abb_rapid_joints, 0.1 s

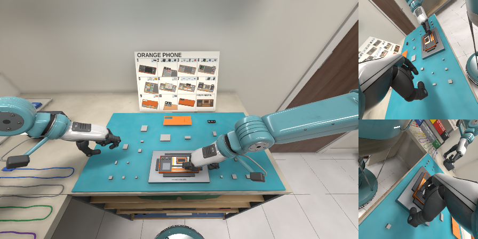R joints 114 42 -124 133 77 -29 0, 345 -73 34, 7 -1 -100, -1 100 -1, 34, tips 15 13 110, 15 80 111, 6 43 74. L joints 124 82 -120 132 101 -48 -21, 382 246 95, 0 0 -100, -43 90 0, 14, tips 17 -27 106, 18 -67 108, 6 -43 74. Torso joints 260. Base. Head 0 46. Camera 168 0 466, 70 0 -72, 0 -100 0
T_ROB_R: MoveAbsJ [113.7,42.3,-123.6,132.5,76.7,-29.1,0.3], vmax, fine, tool0;
T_ROB_R: g_MoveTo 34.2;
T_ROB_R: Set_thumb [15.0,12.6,109.9];
T_ROB_R: Set_index [15.2,80.2,110.6];
T_ROB_R: Set_middle [6.3,43.4,74.3];
T_ROB_L: MoveAbsJ [123.9,82.0,-120.0,131.6,101.1,-48.2,-21.1], vmax, fine, tool0;
T_ROB_L: g_MoveTo 13.5;
T_ROB_L: Set_thumb [17.4,-26.8,106.4];
T_ROB_L: Set_index [17.5,-67.3,107.9];
T_ROB_L: Set_middle [6.4,-43.4,74.2];
Set_torso [260.0];
Set_base [0.0,0.0,0.0];
Set_head [0.0,45.8];

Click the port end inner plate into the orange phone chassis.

T_ROB_R: MoveAbsJ [113.8,42.1,-123.5,132.6,76.7,-29.2,0.5], vmax, fine, tool0;
T_ROB_R: g_MoveTo 34.7;
T_ROB_R: Set_thumb [15.0,12.5,109.9];
T_ROB_R: Set_index [15.2,80.3,110.5];
T_ROB_R: Set_middle [6.3,43.2,73.7];
T_ROB_L: g_MoveTo 13.7;
T_ROB_L: Set_thumb [17.4,-26.9,106.4];
T_ROB_L: Set_middle [6.3,-43.3,75.1];
